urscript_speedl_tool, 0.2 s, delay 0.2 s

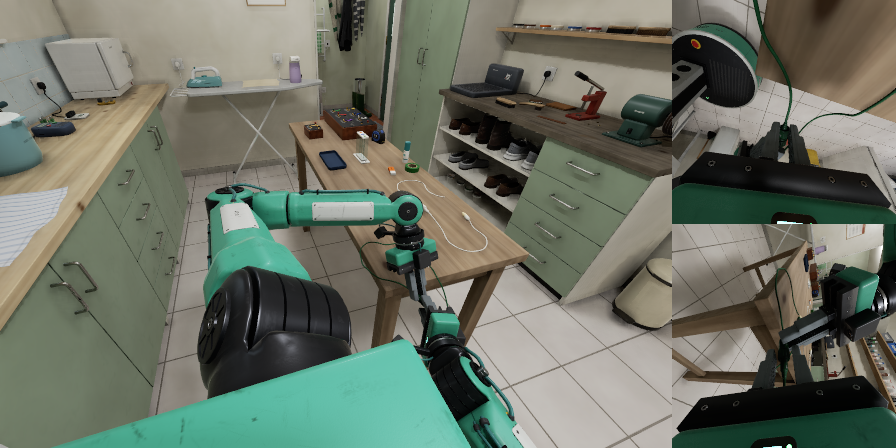R 201 536 403, 3 29 96, 5 -96 29, 23. L 193 535 441, 21 89 -40, 89 -1 46, 13. Camera 566, 0 60 80, 100 0 0

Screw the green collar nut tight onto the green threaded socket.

speedl(in_tool([-0.007, 0.012, 0.003, 0.43, -0.02, 0.76]), a=5) # right
rq_move(226) # right
speedl(in_tool([0.000, 0.000, 0.000, 0.00, 0.00, 0.00]), a=5) # left
rq_move(255) # left
